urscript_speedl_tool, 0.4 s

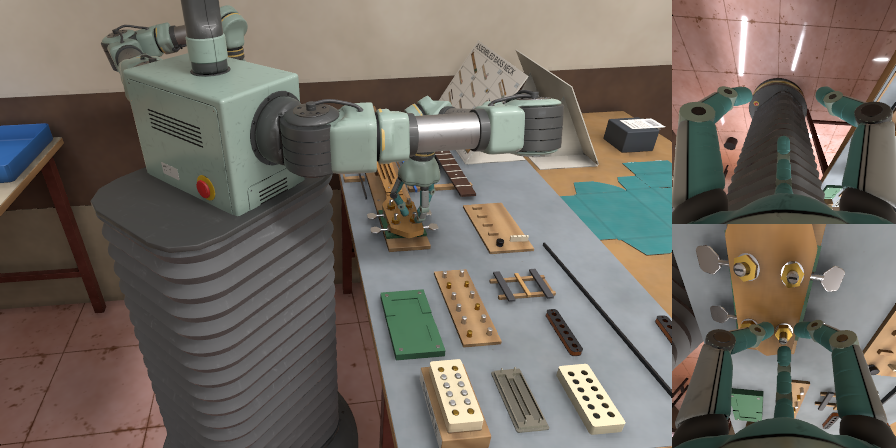R 175 646 1036, -3 100 1, 95 3 -30, 28, tips 0 -22 146, 19 11 146, -19 11 146. L -283 521 1396, 1 100 0, 76 0 64, 80, tips 0 48 147, 42 -24 146, -41 -24 146. Base. Camera 709, -1 55 84, 100 2 0

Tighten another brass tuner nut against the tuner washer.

speedl(in_tool([-0.001, 0.000, 0.021, 0.00, -0.01, -0.02]), a=5) # right
rq_move(206) # right
set_thumb([0.000, 0.000, 0.000]) # right
set_index([0.000, 0.000, 0.000]) # right
set_middle([0.000, 0.000, 0.000]) # right
speedl(in_tool([0.000, 0.000, 0.000, 0.00, 0.00, 0.00]), a=5) # left
rq_move(111) # left
set_thumb([0.000, 0.000, 0.000]) # left
set_index([0.000, 0.000, 0.000]) # left
set_middle([0.000, 0.000, 0.000]) # left
set_base([0.000, 0.000, 0.000])
